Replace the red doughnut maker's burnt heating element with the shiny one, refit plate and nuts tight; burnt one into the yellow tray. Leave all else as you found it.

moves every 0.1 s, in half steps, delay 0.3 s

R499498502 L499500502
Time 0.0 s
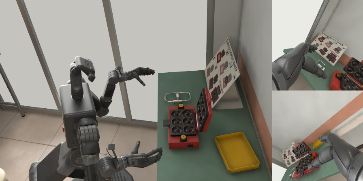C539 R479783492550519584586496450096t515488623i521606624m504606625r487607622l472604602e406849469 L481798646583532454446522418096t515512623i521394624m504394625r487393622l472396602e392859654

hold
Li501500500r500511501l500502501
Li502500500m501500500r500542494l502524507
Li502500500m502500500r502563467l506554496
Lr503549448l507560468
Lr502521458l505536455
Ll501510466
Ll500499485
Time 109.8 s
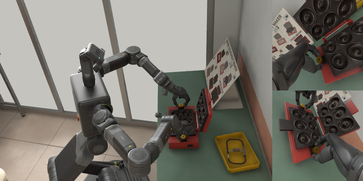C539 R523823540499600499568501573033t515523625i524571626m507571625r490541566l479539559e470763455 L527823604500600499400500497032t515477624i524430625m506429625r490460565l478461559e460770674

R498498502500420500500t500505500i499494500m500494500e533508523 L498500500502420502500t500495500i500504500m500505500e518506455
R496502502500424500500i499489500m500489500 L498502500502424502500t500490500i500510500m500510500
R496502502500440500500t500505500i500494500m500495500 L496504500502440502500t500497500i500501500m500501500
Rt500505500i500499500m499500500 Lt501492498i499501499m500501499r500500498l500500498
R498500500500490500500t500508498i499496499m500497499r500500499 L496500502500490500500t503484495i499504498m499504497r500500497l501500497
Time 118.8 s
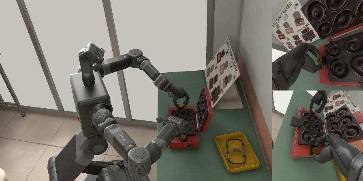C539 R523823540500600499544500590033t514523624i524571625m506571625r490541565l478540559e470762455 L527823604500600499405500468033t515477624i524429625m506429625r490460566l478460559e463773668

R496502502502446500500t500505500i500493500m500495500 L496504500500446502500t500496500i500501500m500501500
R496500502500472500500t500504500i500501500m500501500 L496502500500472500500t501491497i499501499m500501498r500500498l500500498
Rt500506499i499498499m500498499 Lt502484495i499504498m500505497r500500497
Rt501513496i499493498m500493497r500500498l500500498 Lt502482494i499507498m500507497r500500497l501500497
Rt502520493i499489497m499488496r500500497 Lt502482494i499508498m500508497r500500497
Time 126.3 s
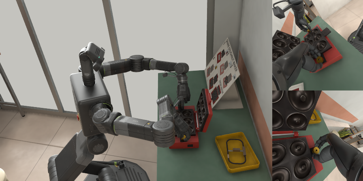C539 R523823541500600500577500436026t515526624i524567624m506567625r490543556l478542551e495755481 L527823604500600500491500600026t515473625i524433625m506433625r490459556l478458551e462780668

R498496500500406500500i500501501r500499504l500499503 L496498500498406498500l500500504
R498498500500406498500i500502501r500498507l500499503 L496498500498408500500l500501503
R498498500500406498500l501498504 L498496500498406500500r500500502l500500502
R498498500500406500500r500500504 L500498502498406500500r500500502
R498498500502410500500r500500502l501499503 L500498502500408498500r500500502l501500502
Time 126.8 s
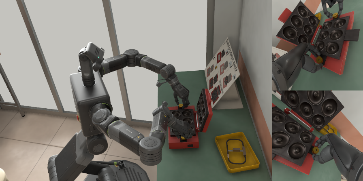C539 R523823540500600500600501504032t515523624i524570625m506570625r490542559l478541553e482758465 L527823604500600501427500568033t515477625i524429625m506429625r490460561l478460556e456778678

R500496502502414500500r500500502 L500498502500414500500r500500502
R500496500502418500500l500500502 L498498500500418500500r500500502
R500496502502418500500 L498498500500418500500r500500502l500500501
R500498502502420500500 L498498502500418500500e535500438
R498496502500420500500 L496498502500418502500
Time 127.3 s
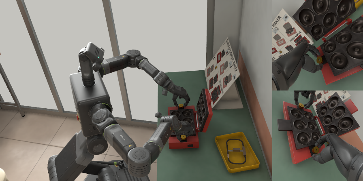C539 R523823540500600499570501572032t515523624i524570625m506570625r490541565l479539558e470762455 L527823604500600500400500500033t515477625i524429625m506429625r490460564l479461558e459776674

R498498502500420500500t500504500i500495500m500497501r500500501 L496500502500420502500t500495500i500504500m500505500
R496500502500424500500t500510500m500491501 L496502500500424502500t500494500i500510500m500510500e527498429
R496504502500436500500i500494500m500491500 L496504500502436502500i500510500m500505500e523484439
R496500502500462500500t500504500i500494500 L496502500502462500500t500495500i500505500m500506500
Ri500499500m500498499 L496500500t501493498i499502499m500504498
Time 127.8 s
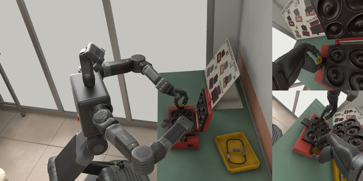C539 R523823540500600500511500599028t515525624i524568626m506569625r490541566l478539559e473763458 L527823604501600499422500438028t515475625i524432625m506432626r490460566l478461559e467778660

Rt500511497i499496499m500494498r500500498l501500499 Lt502486496i499505498m499507497r500500497l501500498
Rt501520494i498493497m500491496r500500497l501500497 Lt503479493i498509497m499510495
Rt502523492i498490496m500489495 Lt503479493i498510497r500500497l501500497
Ri499491497r500500497l501500497 Lt503479493i498511496m500511495r500500497
Rr500500497 Lm500511496r500500497l500500498
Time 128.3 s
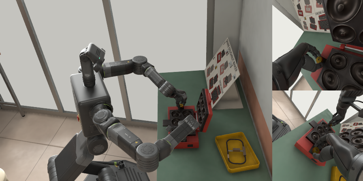C539 R523824540500600500488500599020t515529625i524564625m506564626r490541565l479539558e478763461 L527824604501600500438500421020t515471624i524436625m506436625r490460564l479460558e469776652

Rl500501498 Lr500500497l500500498
Rr499500497l500500498 L498498502r500500497l500500498
hold
Rr500501497l500501498 Lt502479493r500499498l500499498
hold
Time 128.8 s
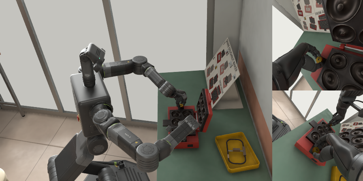C539 R523824540500600500488500599019t515529624i524564625m506564625r491540561l479539554e478763461 L527824604501600500438500422019t515471624i524437625m506437625r490460560l479460555e469776652

Rt501520493r500501498 L496498502500502500500
R496500502500520498500 L496500502500522500500t502480494i498510497m500510496r499499498l500499499
R496500502500548498500t501519494i498492498m499490496r499501498l500501499 L498500502500546500500t502481494i498509497
R496500500500570500500t502518494i498493498 L498500502500568500500m500509496r499499499l500499499e480488557
R498500500500580500500r500501499 L498500502500578500500t501482495r500498499
R498500500500582500500i499493498 L498500502500584500500i499509498m499509497
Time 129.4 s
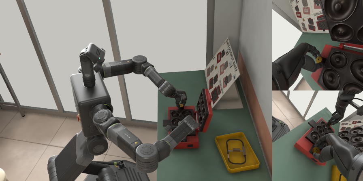C539 R523824540500600500496500600019t515529624i524563625m506564625r490541557l479540552e478763461 L527824604500600500431500427019t515471624i524437625m506437625r490459557l478459552e469776654

R498500500500582500500 L498500502500582500500
R498500500500582500500 L496500502500582500500e469496559
R498500500500584500500 L496500502500582500500t499483495m500508497
R498500500500584498500 L496502502498582500500e472488545
R498500500500586498500t502516495m500491497 L498502500498586500500
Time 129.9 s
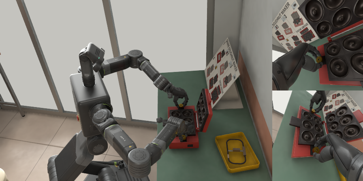C539 R523824540500600500557501582019t515530624i524564625m505564625r490542556l478541551e470764455 L527824604500600500401500484019t517471624i524436625m506437625r490457556l478458551e463774668

R498500500500588498500 L496500502500586500500
R498500500500590500500 L496500502500588500500
R498500500498590500500e571488561 L498502502500588502500
R498500500498590500500 L498502502500590502500
R498500500498592500500e573484577 L498502502500592500500
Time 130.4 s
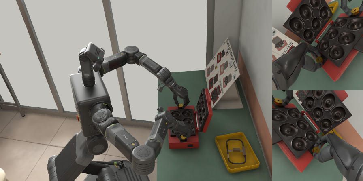C539 R523824540500600501597500525020t515530624i524564625m505564625r490542556l478541551e474763458 L527824604501600501414500552019t516471624i524436626m506436626r490457556l478458551e457772678

R498500500500596500500 L496500502498596500500e528544451
R498500500498602500500 L496502502500600502500
R498500500498596500500e556496584 L496502500500596502500
R498500500498586502500t500515496i499493498m500493497e541476572 L496500500500588500500t499486496
R498498500498562500500t500507498i499497499m500497499e526468555 L496500500500562500500t499493499i499504499m500504499
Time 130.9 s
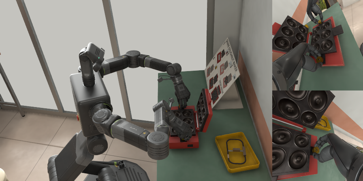C539 R523824541501600501587500451020t516529624i524564625m506564625r490542556l478541551e490760474 L527824604501600500474500596019t515471624i524436626m506437626r490457556l478458551e459778674

R498498500498532500500t501500500i500501500m500501500e511470528 L496498502500532502500t501500500i500499500m500499500
R496496500498490500500t501499500m500501500e498474504 L496498502502490502500t500501500i500498500
R498494500500452502500t501499500i500502500m500502500 L496496502502452502500i500498500m500498500
R498494500500420500500t500499500i500503500m500502500e465488441 L496496502500420500500t500501500i500498500m500498500
R498492500500404500500t500497500i500504500m500504500 L496490502500402498500t500503500i500496500m500496500
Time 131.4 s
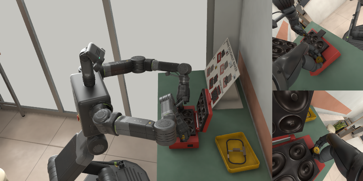C539 R523824540501600500551499414022t515527624i524565625m506565625r490542556l478541551e499756488 L527824604500600499525501597022t516472625i524435626m506435626r490457556l478458551e467779659

R496494500500398500500t499496500i500504500m500505500r500500503l500500503 L496492500500396498500t500505499i500494499m500494499r500502504l501502502
R496498500500400500500r500499504l500499503 L496498498498400500500t500503500i500497500m500496500l500501503
R500496502500402498500t499499500m501502500r500498507l501498506 L500496498496404500500m500499500r500502507l500502505
R500496502500404498500 L498496500498408498500r500500504l500501504e491486520
R498496500500406500500r500501503l500500503 L498498500498408498500r500500504l500500502
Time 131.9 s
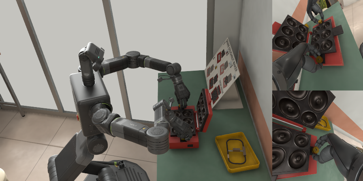C539 R523823540499600500597501474033t515523624i524570625m506570625r490542559l478541553e487755471 L527823605500600501449499586033t515477624i524429625m506428625r490459559l478460553e458778676

R498496500502404500500r500500502l500500502 L498498502500404500500l501500502
R498496500502408500500r500500502l500500502 L500494500498406500500r500500502
R500496500502412498500 L498498500500412500500r500500502l500500502
R500496502502416498500r500499501 L498500500500416498500l500500502
R500496502502420500500i500501500e496496498 L498500502500418500500r500501501e532496447
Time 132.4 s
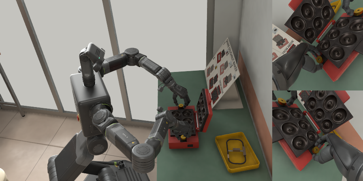C539 R523823540499600499590501544033t515523624i524570625m507571625r490541565l479540558e474760458 L527823605500600500406500533033t515477625i524429626m506429626r490459564l479460557e457775678

R500498502502420500500 L498498502500418500500
R500496502500420500500e517500513 L498496502500418502500
R498498502500418498500t500502500i500499500m500498500 L496500500500418502500t500497500i499504500m501503500
R496500502500420500500t500508500i500493500m500492500 L498502500502422502500t500494500i499507500m501506500
R496502502502428500500t500503500i500497501m500498500 L496504500502428502500i500507500e523498431
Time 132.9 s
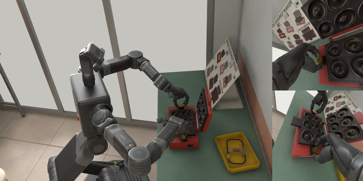C539 R523823540500600500542500591033t515523624i524571625m507571625r490540566l479539559e470761455 L527823605501600499406500465033t515477625i524429626m506429626r490460566l479461560e463775668

R498502502502450500500t501507499i499498500m500497499r500500499l500500499e529506521 L496504500502450500500t500499500i500507500m500506500e516486451
Rt501512497i499496499m500495498r500500497l500500497 L496502502500478500500t500497499i500502499m500502499
R496500502498516500500t501517495i499493498m499492497l501500497 L496502502500518500500t501490497i499504498m499504498r500500498l500500499e499486514
R496498502498550500500r500500497 L496500502500552502500t502483495i499507497m499506497r500500497l501500497
R496498502500574500500t501516495i499493498m500492497r500500497l501501498 L496498502500574500500t502482495i499509497m499507497r500500497
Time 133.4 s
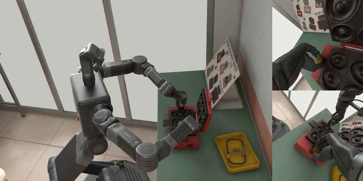C539 R524824540500600501488500599022t516529624i523566625m507566625r490540565l478539558e478763461 L527824604501600500438501421023t514474625i524436626m507436626r490460566l479461560e469775653

R498498502500582498500r500500497l500500498 L498498502500580500500r500500497l501500497
R498498502500582498500m500492498r500500497l500500498 L498498502500582500500t500484495r500500497
R498498502500582500500r500500497l500500498 L498498502500584500500r500500497l500500498
R498500502502582500500 L498498502500584500500r500500497l500500498
R498500502500582500500t504515495r500501498l500501498 L498498502500582500500
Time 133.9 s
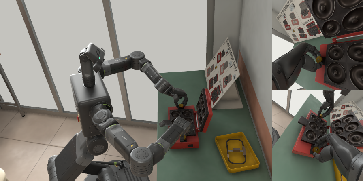C539 R523824540500600499535501594020t514530624i523565625m507565624r490540560l479540555e472764456 L527824604500600500409500458019t516471624i524436625m506436625r490460562l479460556e466773663

R498498500500584500500 L498498500498584500500r500499497l500499498
R500498500500588500500 L498498500498588500500
R498498502500592498500r499501499l500501499e550488536 L498498502498590500500e481500527
R498498502500592498500 L498498502498590498500t499485496i498510498r499499499l500499498
R500498500500592500500 L498498500498592498500
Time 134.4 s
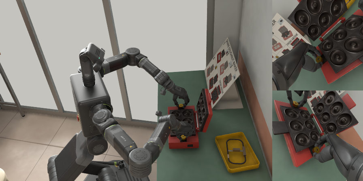C539 R523824540500600500586500550020t515530624i523565625m506565625r491540557l479541552e471764456 L527824604499600501404499526019t516470624i524436625m505436625r490460558l479460553e459774676

R500498500500590500500t503516496r500502499e571486567 L498498500500590500500
R500498500498592500500 L498498500500592500500t498485496i498511497m501507498r500498499
R500498500498598500500 L498498500500598500500t497487496i498510497m501506498e530536445
R498500500498602502500t507516495 L496498500500602500500t496485495i498511496
R498498500500596502500e552490582 L494500500500596500500t495485495
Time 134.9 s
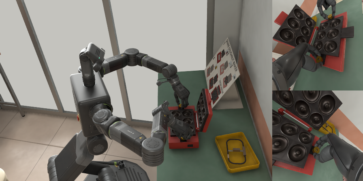C539 R523824541501600501598499478020t513530624i524564625m506565625r490542556l478542551e484762467 L527824605500600501447499585019t517470624i524435626m505436625r490459556l478459551e457776678

R498498502500584500500t511517495e539474572 L494498500500584500500t494485495
R498498502498556500500 L498498502500554498500t493484495i499509498
L500498502500526498500
Rt513515496i499492498m500497498 L502498502t491485495i500506498m500508497
hold
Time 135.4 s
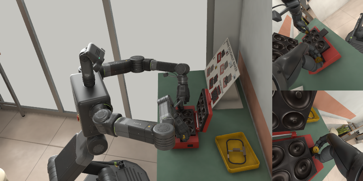C539 R523824540501600500556500417018t509531623i524565625m506561624r490543556l478542551e498759485 L526824604500600500519500598019t519471624i523438625m506436625r490457556l478459551e465780662

hold
R504496502t506509498i499495499m500498499e500486506 Lt495492497i499502499m500505498
Rt500501500i500499500m500499500e500482506 L504496502t500499500i500500501m500501500
Rt499499500i500501500m500501500 Lt500501500i500499500m500499500
R502492504t500499500i500502500m500502500 L504494502t500501500i500498500m500499500
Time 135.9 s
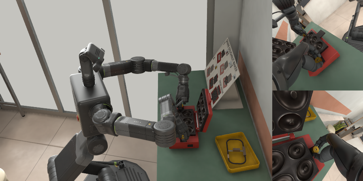C539 R523824540501600499552499414019t513530624i524565625m506562624r490543556l478542551e499758488 L526824604500600499525501597018t519470624i524440624m506435625r490457556l478459551e467780659

R500476504t501499500i500503500m500502500e496476498 L502478502t499502500i499498500m500498500
R498458502502498500500t501499500i500503500m500502500e492468496 L500462502t499502500i499498500m500497500
R496448498504492496500t502493500i500508500m500509500r500499502l500499501 L498450502498492496500t497508500i500491500m500493500r500501502l500501502
R496450494506484494500t503487500i500513500m500514501r500498506l500499503 L494458506494484494500t497513500i500485500m500488500r500502506l500502505
R501448486508472490500t503484500i500515500m500516501r500499505l500499503 L496460508489474488500t497515500i500483500m500486500r500501505l500501504
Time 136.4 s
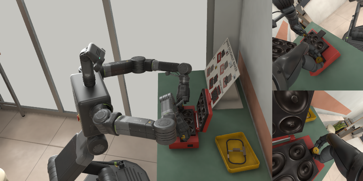C539 R524822540501600500552499414025t511527624i524568625m506565624r490543556l478542551e499755488 L527822604500600499525501597024t520473624i523435625m506433626r490457556l478459551e467779659

R507450476507462486500i500509500l501498505 L495468512485466483500i500489500l501502503
R510458458501456486500m500506500r500500502l500499503 L495472514483458481500r500500502l501501504
R512464443493458486500t501498500r500500502l500500503 L495472516483454479500t499502500r500500502l501500504
R509470434481468489500r500500502l500500502 L497472518483452479500r500500502
R505472432473478489500r500500502l501499502 L499476520483450479500r500500502
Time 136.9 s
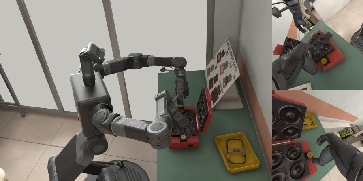C539 R525810537508600506568499427058t514510624i524584625m506583625r490541561l478539556e492750479 L527813605509599493507507600057t516489624i523417625m506417626r490459561l478461556e463778668

R502476446473486489500r500500502l501500501e469504471 L501478524485450479500
R498482462478492491500l501500501 L501482526485450479500r500501501
R497488482r500499501 L501484530487450479500r500501501
Rr500499501 L503486534487450479500r500501501
L506488536487450481500
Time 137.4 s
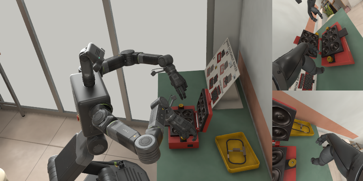C539 R527804522517598492582482445060t515509624i524584625m506584625r490541565l479539559e480753464 L528807610530595489469521593059t515491624i523416625m506416626r490459564l479461559e450781685

L508490540487450485500r500500501
R498498500 L510490542487454489500
L510490542490460490500
R496498500 L507492534492470492500
L505494524494480494500
